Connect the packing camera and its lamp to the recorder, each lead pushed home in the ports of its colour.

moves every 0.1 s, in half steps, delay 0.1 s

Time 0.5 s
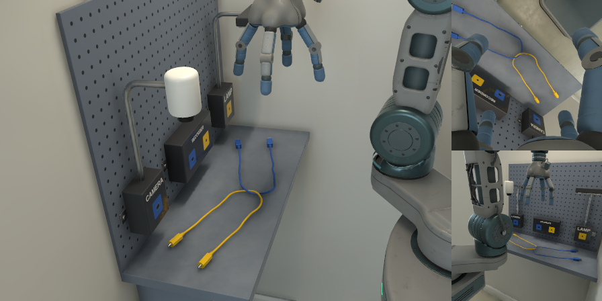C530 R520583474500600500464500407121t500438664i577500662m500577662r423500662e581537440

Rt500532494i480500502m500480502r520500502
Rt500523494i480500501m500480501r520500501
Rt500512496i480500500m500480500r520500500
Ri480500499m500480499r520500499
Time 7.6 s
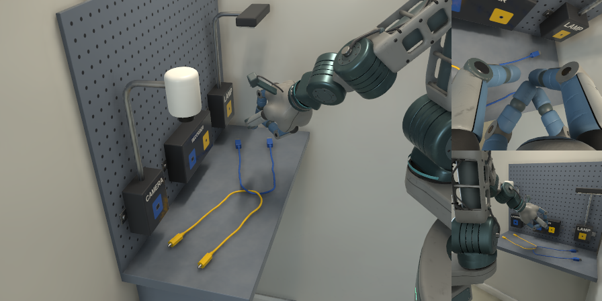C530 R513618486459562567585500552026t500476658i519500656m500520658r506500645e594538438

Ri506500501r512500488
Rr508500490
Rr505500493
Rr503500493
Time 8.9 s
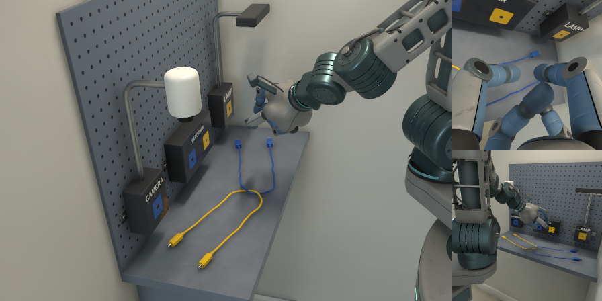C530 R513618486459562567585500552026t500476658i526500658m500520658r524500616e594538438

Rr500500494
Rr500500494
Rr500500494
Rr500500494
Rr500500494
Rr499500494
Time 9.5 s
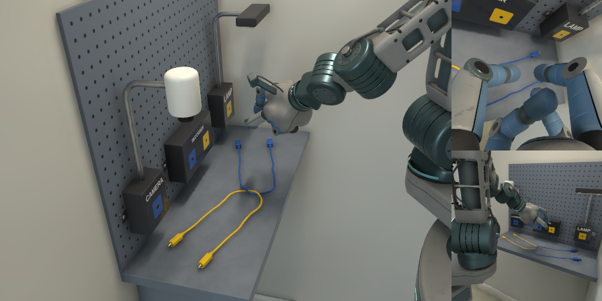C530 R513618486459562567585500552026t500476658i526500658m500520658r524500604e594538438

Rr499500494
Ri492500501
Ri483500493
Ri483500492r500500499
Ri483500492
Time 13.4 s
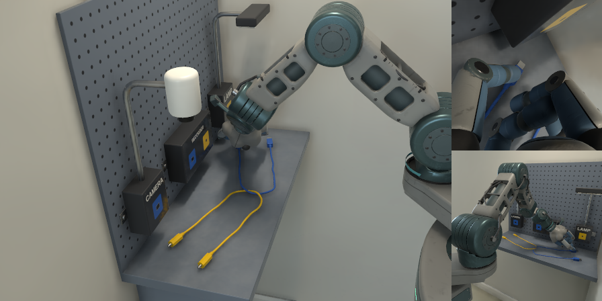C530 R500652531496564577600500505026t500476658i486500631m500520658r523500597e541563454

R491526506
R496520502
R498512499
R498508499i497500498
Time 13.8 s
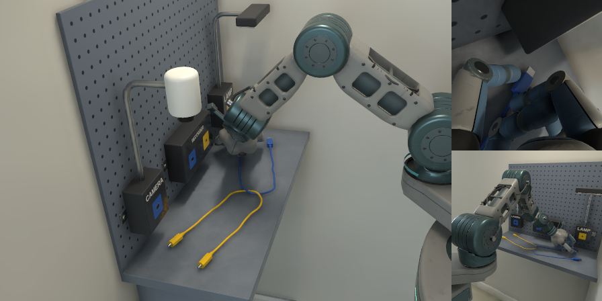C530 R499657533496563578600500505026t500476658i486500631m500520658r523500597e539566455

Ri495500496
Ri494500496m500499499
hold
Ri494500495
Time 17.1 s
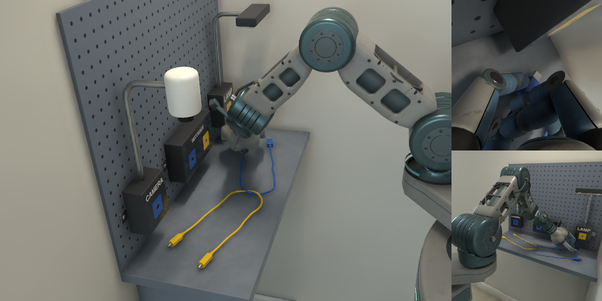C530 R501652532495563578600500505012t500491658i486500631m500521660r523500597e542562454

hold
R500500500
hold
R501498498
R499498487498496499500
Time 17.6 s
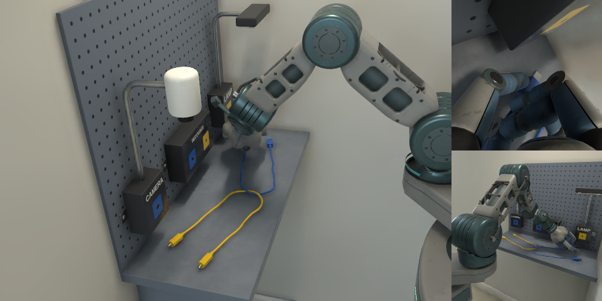C530 R502651532496563578600500505012t500491658i486500631m500521660r523500597e543561453

R496496473498492499500
R492492451498484499500
R489488432498476499500
R488486419497470498500
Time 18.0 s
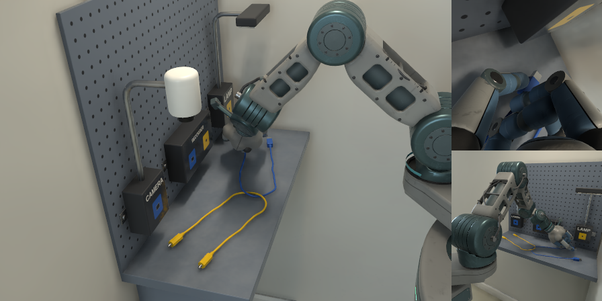C530 R500650524489563577599500514012t500491658i486500631m500521660r523500597e546557449

R488484414497468498500e543470466
R488484414497468498500
R490484413497468498500
R487486413498468496500
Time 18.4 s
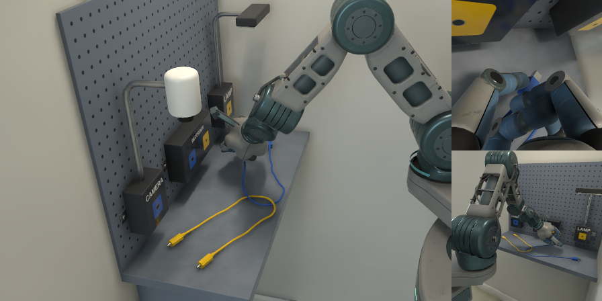C530 R497646506473565571593499536012t500491658i486500631m500521660r523500597e555550442

R485486412496468495500
R487486413495470497500
R486484415497470498500
R483484415497470498500
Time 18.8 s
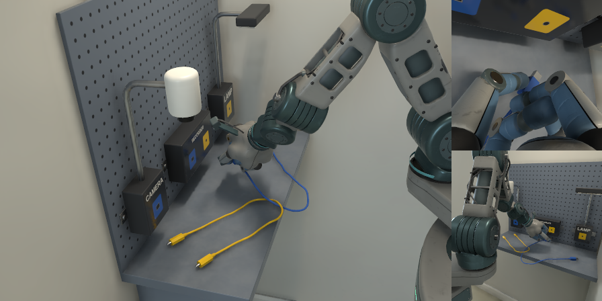C530 R494643487459567562582498557012t500491658i486500631m500521660r523500597e563545436

R478486415497470498500
R475486417497472498500
R471486419498474496500
R469486418498474496500
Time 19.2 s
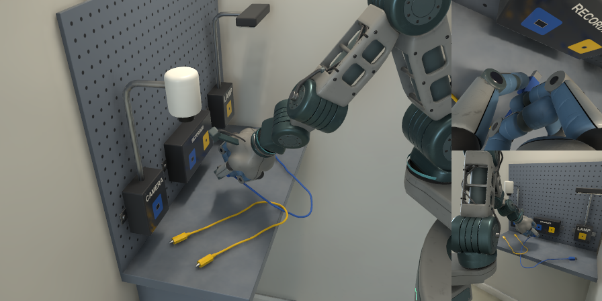C530 R489640469448569551569498573012t500491658i486500631m500521660r523500597e567542432

R467486417497474498500
R469486418497474498500
R468486420497474498500
R468486420498474499500
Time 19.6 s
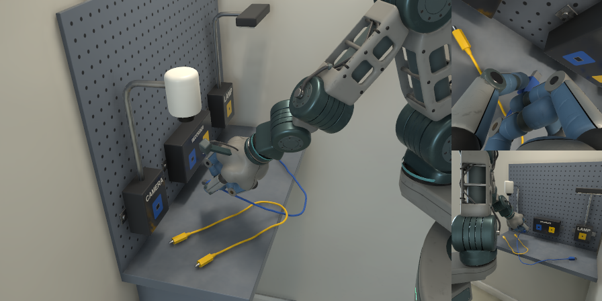C530 R482637451441571539553497585012t500491658i486500631m500521660r523500597e568541430

R468486420498474499500
R467486424497474498500
R467486431497478498500
R468490454498484499500
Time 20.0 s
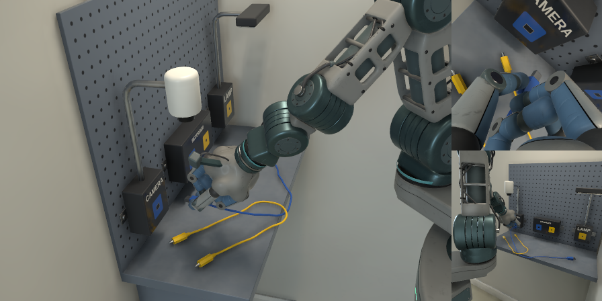C530 R475634434436572527537498593012t500491658i486500631m500521660r523500597e567541428

R468494473498488499500
R474498492
R482500502
hold
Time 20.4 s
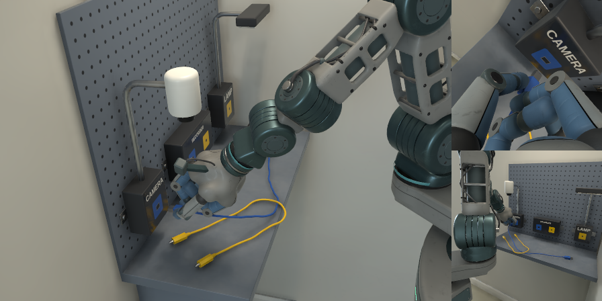C530 R468634430435573522530499595012t500491658i486500631m500521660r523500597e564541427

hold
hold
hold
hold
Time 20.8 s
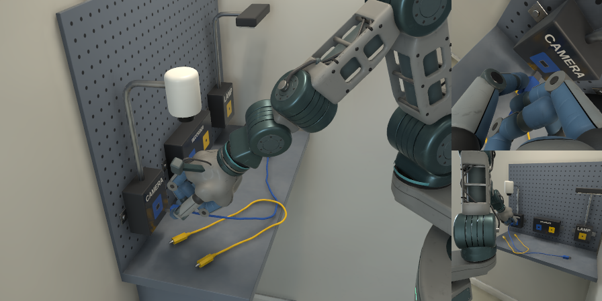C530 R468634430435573521530499595012t500491658i486500631m500521660r523500597e564541427

hold
hold
R493498503500498500500
R488498506499496502500
R483500508497496501500
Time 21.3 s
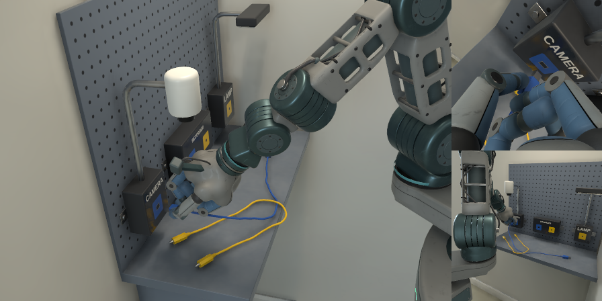C530 R466633430434573520529499596012t500491658i486500631m500521660r523500597e564541427

R483500508498496499500
R487498505
R492498504
R493500503
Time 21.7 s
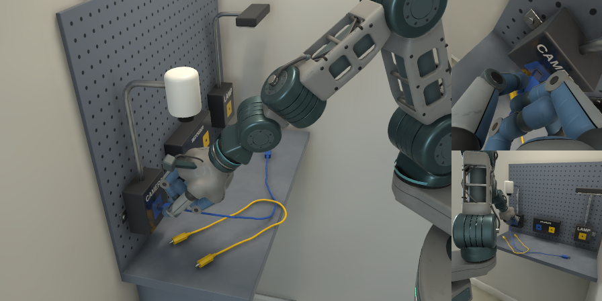C530 R464633431434573519527500596012t500491658i486500631m500521660r523500597e562542428

R491500503
R489500505
R489500505
hold
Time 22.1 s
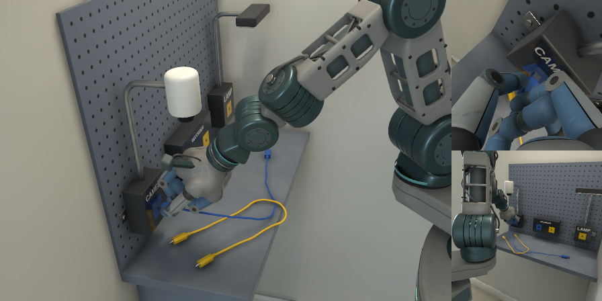C530 R463633432435573519527500596011t500491658i486500631m500521660r523500597e561542428

hold
hold
Rt500492500m500503500
Rt500489498m500505500
Rt500489498m500507500
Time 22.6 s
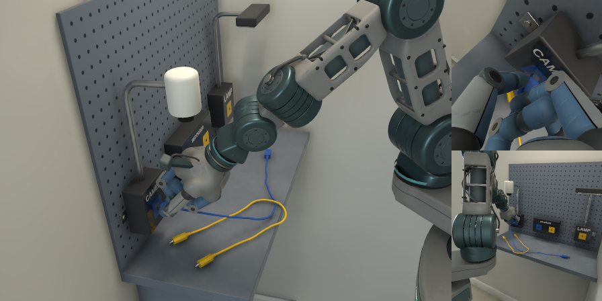C530 R462633432434573519527500596019t500485657i486500631m500523660r523500597e561542428

Rt500487499m500504500
Rt500493501m500501499
Rt500497501
Rt500501501m500500498
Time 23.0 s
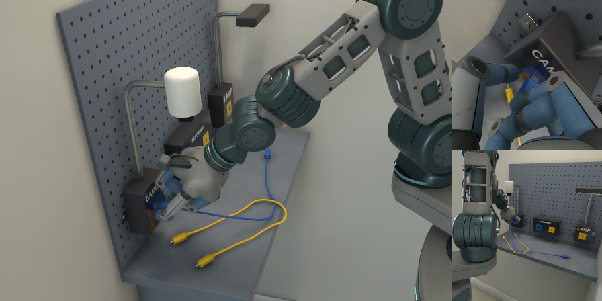C530 R462633432434573519527500596032t500475657i486500631m500526658r523500597e561542428

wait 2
R507502500499502502500
R514504500501504503500
R524504500501504503500
R529506500501506503500
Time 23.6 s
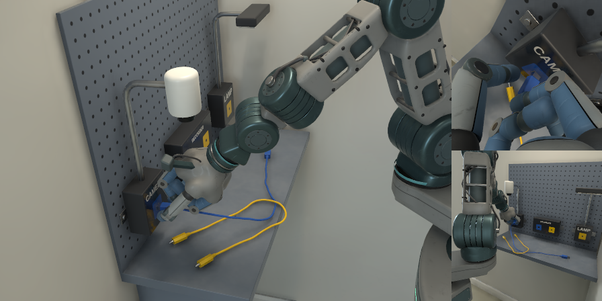C530 R464634432434572520529500596032t500475658i486500631m500526657r523500597e562542428

R526506501501506503500
R519504501501504503500
R510502500
hold
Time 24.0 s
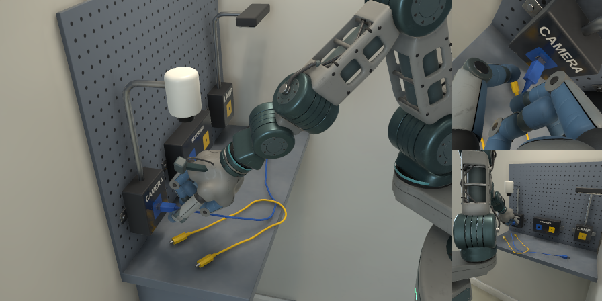C530 R469635432433571522532501595032t500475658i486500631m500526657r523500597e565541427

hold
Rt500511500m500492501
Rt500513500
Rm500492501
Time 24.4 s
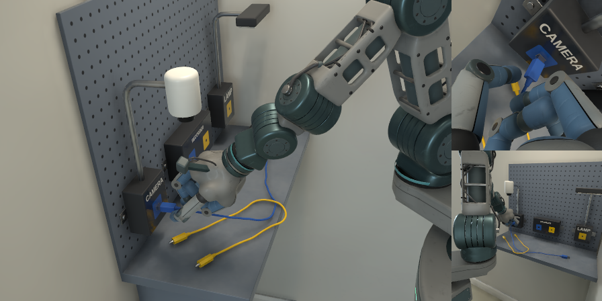C530 R469635432433571522532501595019t500483658i486500631m500522658r523500597e565541427

Rm500492500
Rm500492499
Rm500492499
hold
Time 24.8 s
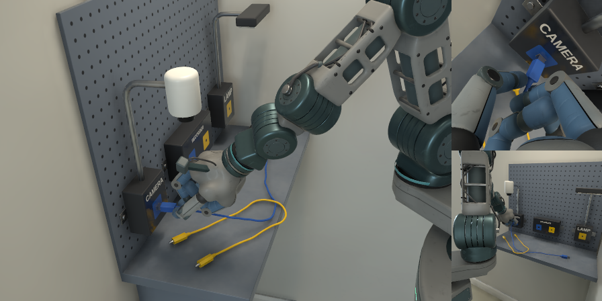C530 R469635432433571522532501595006t500488658i486500631m500513658r523500597e565541427

Rm500496499
Rm500494498
Rm500493497
Rt500502499m500491497
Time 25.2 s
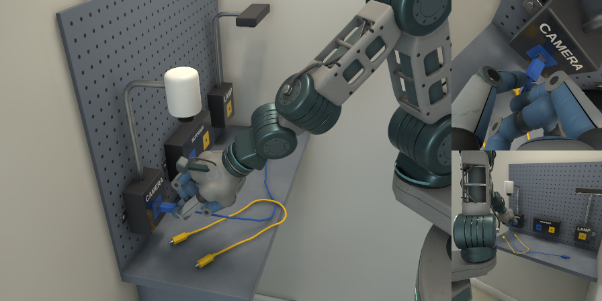C530 R469635432433571522532501595004t500487658i486500631m500510658r523500597e565541427

Rm500491496
Rt500504498
R495500497t500505497m500493495
R492498494
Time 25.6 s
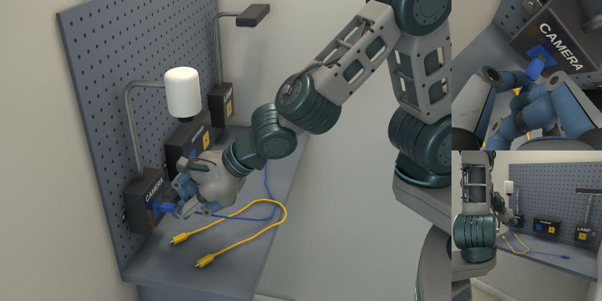C530 R469635432433571522532501595003t500487658i486500631m500509658r523500597e564541427

R488498497
R484498501
R482500505t500501500m500500501
R478498507t500501501m500501501
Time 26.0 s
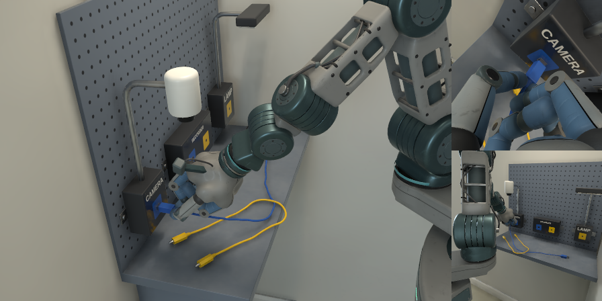C530 R467635431433571522532500595003t500488657i486500631m500509657r523500597e563542427

R477498509
R475498507t500502501m500500501
R474498509
R469500510501502503500t500502500m500498501
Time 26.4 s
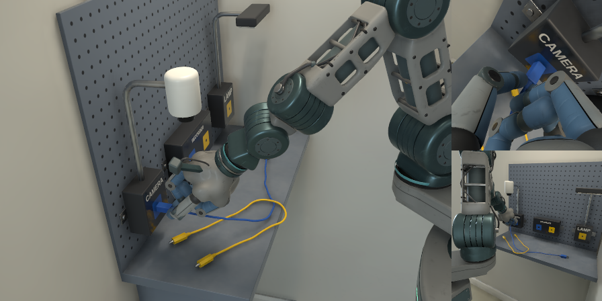C530 R466635432434572522531500595003t500489658i486500631m500511658r523500597e562542427

hold
R472500510
R478500507
R487500505t500499498m500499498
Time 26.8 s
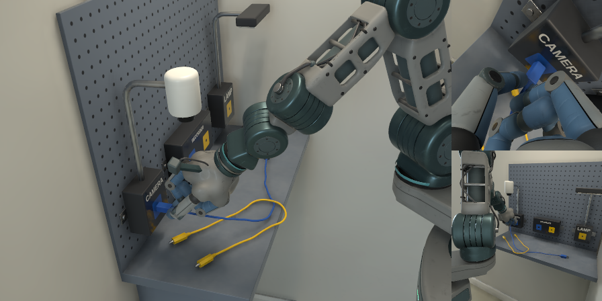C530 R466634432434572522532500595003t500489659i486500631m500510659r523500597e562542427

R491500503t500499497
R494500501t500500496m500500498
R498500499m500499498
R501498498t500503499m500498499
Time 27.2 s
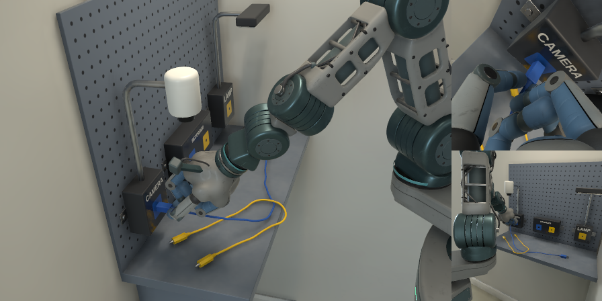C530 R466635432433571523532500595005t500487655i486500631m500510657r523500597e562542427

Rt500504502m500497500
hold
R500500500
Rt500500501m500497499
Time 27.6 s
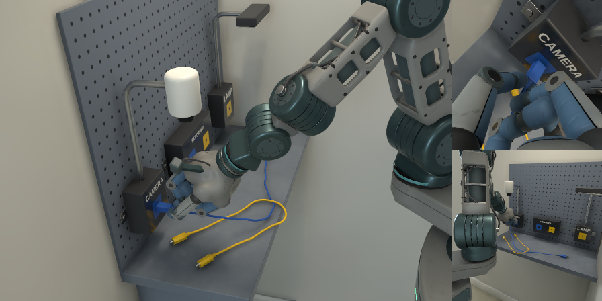C530 R467634431433571522532500595004t500489658i486500631m500512658r523500597e563542427

Rt500489499m500506500
Rm500508500
Rt500489498
Rt500490499m500506500
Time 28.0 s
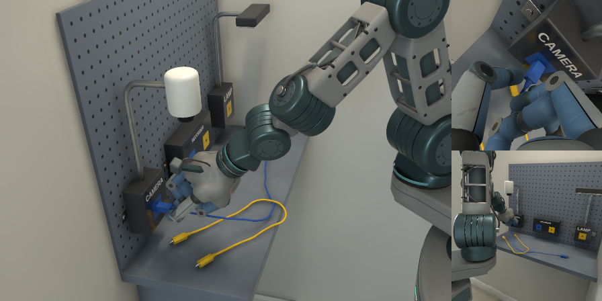C530 R466635432433571523532500595020t500479657i486500631m500518658r523500597e562542427

Rt500496500m500502499
Rt500499501
Rt500502501
hold
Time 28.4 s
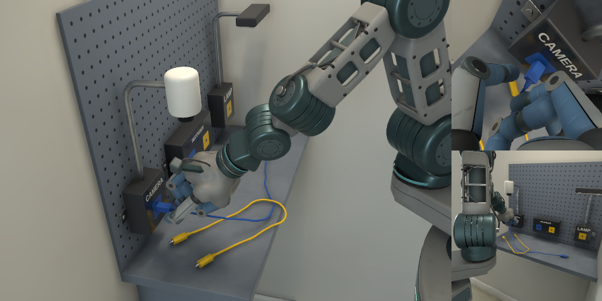C530 R466635432433571523532500595026t500475657i486500631m500520657r523500597e562542427

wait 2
R506494499
R512488496
R526476491
R538470490500498500500
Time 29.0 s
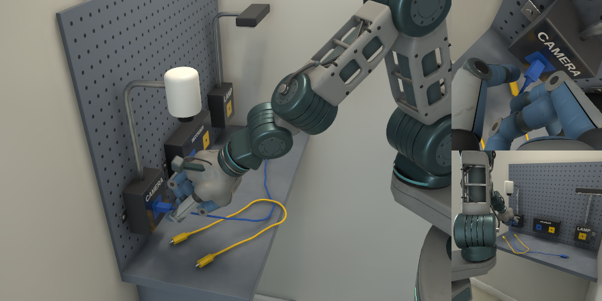C530 R468633431433571523532500595025t500475657i486500631m500520657r523500597e566541427

R546470493500492500500
R546480500500486500500
R535494512501476498500
R527508521501468498500
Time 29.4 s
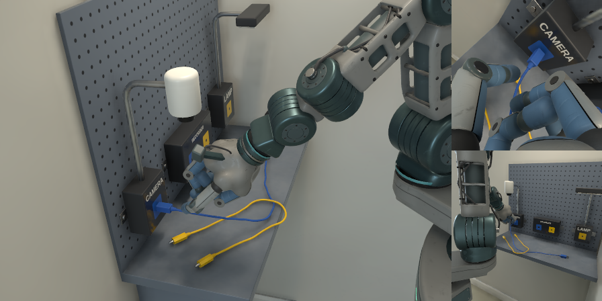C530 R477628430431570517525500597025t500475657i486500631m500520657r523500597e578538432

R521516529498466499500
R518518530498464499500
R513520531500462500500
R509522533500462500500
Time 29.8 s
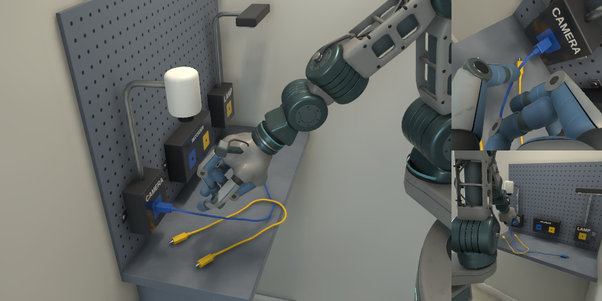C530 R482631435430571500500500600025t500475657i486500631m500520657r523500597e583539438

R502526536497464501500
R496528538497464501500
R490532539500462500500
R490532539500462500500
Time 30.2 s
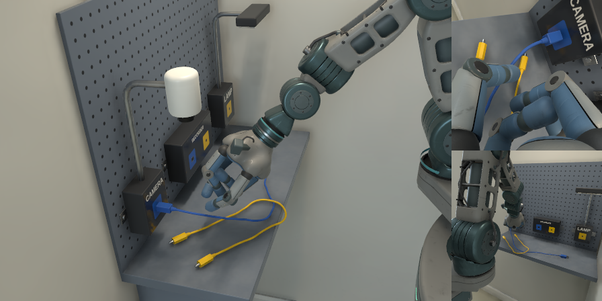C530 R482636442432571481474500596025t500475657i486500631m500520657r523500597e577543447

R490530536500464500500e461542560
R491528535499468502500
R495522525499476502500
R496514517500484500500
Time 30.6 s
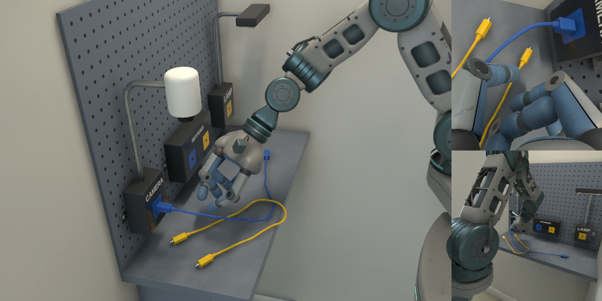C530 R480643449438571465451500587025t500475657i486500631m500520657r523500597e569550459

R498506506
R499502502
hold
hold
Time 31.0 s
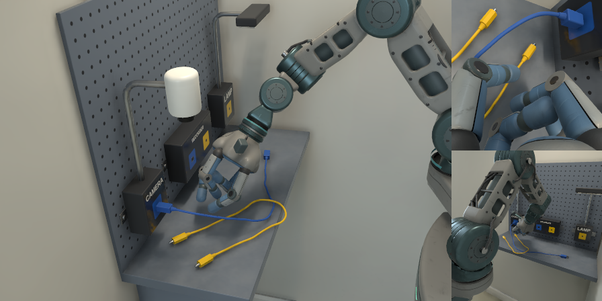C530 R480644450440571462446500584025t500475657i486500631m500520657r523500597e568552460

Rt500505500m500498500
hold
hold
Rt500501500
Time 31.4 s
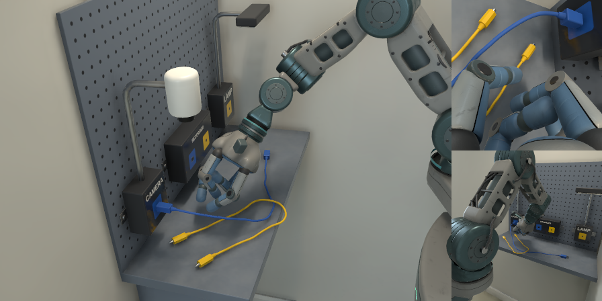C530 R480644450440571462447500585019t500480657i486500631m500518657r523500597e568552460

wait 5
R488506492497500505500
R477514484493500510500
R464524478492500512500
R456528472492500512500
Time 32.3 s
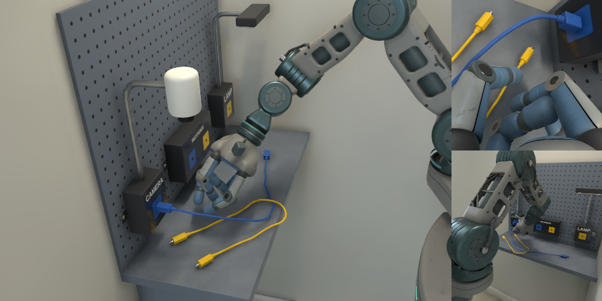C530 R476646448437567460447500585019t500480657i486500631m500518657r523500597e564555461

R455530467
R459528467498500503500
R470524470
R480522476
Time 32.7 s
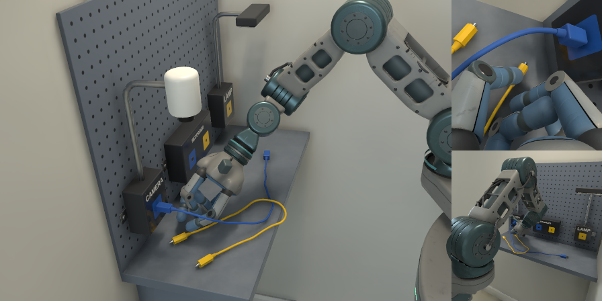C530 R467652441435563458446501584019t500480657i486500631m500518657r523500597e555560460

R490520483
R497520493
R501518498
R500510500
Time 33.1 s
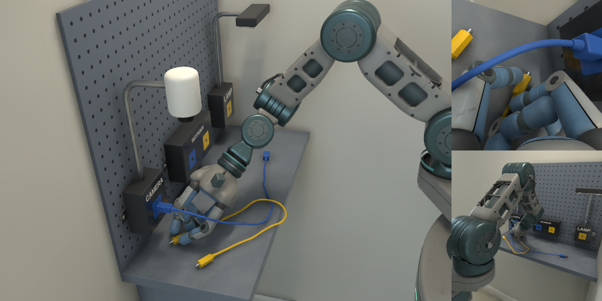C530 R466656438435563458446500584019t500480657i486500631m500518657r523500597e552562460

R500504500i497500497
Ri495500496
Ri494500496
hold
